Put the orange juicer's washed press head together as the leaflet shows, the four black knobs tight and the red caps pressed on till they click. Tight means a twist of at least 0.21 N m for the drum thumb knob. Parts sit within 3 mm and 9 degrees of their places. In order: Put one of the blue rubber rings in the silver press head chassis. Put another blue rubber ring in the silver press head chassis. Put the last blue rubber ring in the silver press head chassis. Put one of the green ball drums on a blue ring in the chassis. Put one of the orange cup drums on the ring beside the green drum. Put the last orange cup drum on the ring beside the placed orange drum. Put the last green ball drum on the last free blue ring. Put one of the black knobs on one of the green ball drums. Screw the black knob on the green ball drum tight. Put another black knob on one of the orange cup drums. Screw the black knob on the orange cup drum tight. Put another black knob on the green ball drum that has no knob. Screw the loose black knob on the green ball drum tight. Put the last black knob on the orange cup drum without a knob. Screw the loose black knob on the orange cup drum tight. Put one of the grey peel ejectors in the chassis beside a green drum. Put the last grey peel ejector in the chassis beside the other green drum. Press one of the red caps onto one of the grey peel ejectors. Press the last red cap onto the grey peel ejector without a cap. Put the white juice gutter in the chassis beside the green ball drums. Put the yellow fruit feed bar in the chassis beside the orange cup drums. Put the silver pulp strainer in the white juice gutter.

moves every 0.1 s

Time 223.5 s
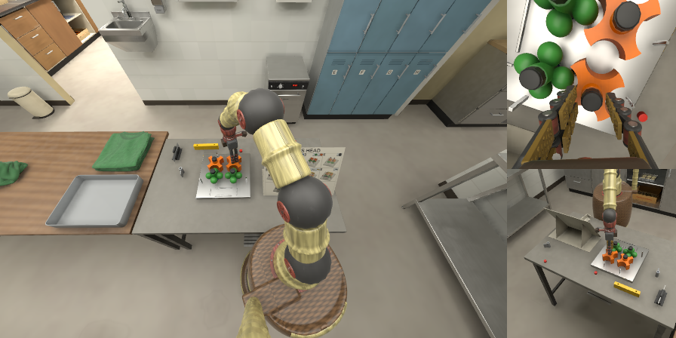C557 R470705406500600500449500586042e505568333

R502499500500441500479
R501498499500441500500
R501498499500444501500
R501498499500463501500
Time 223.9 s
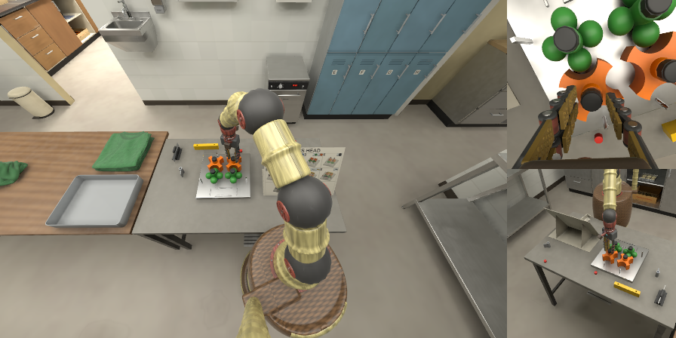C557 R470705406500600500402500521042e505568333

hold
R502499499500498500500
hold
hold
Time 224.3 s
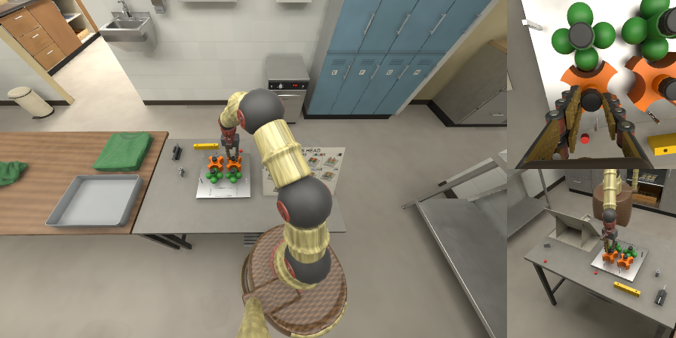C557 R470705406500600500400500508030e505568333

hold
hold
R502498499500523500500
R502498499500546500500
